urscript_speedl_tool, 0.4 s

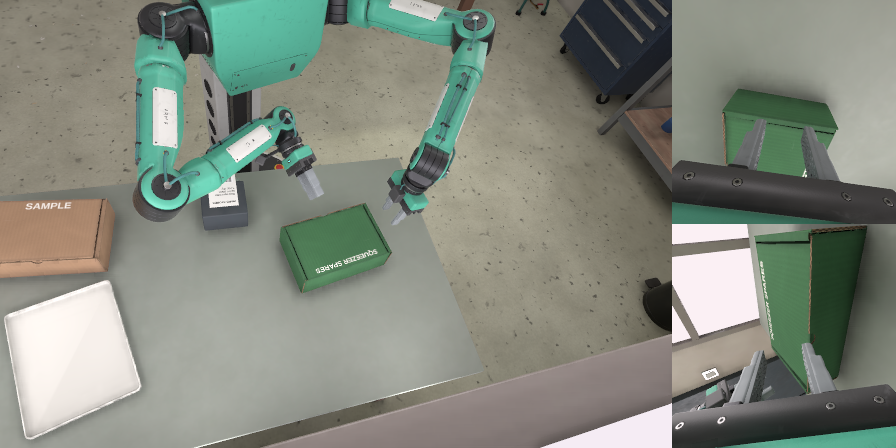R 103 918 643, 54 44 -71, -27 90 35, 40. L 313 917 600, -16 98 -8, 41 -1 -91, 40. Base. Camera 1058, 15 85 51, 99 -17 0

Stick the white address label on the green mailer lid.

speedl(in_tool([0.001, 0.000, 0.000, 0.02, 0.00, -0.01]), a=5) # right
rq_move(162) # right
speedl(in_tool([0.047, 0.015, -0.009, -0.01, 0.02, -0.07]), a=5) # left
rq_move(162) # left
set_base([-0.028, 0.003, -0.066])
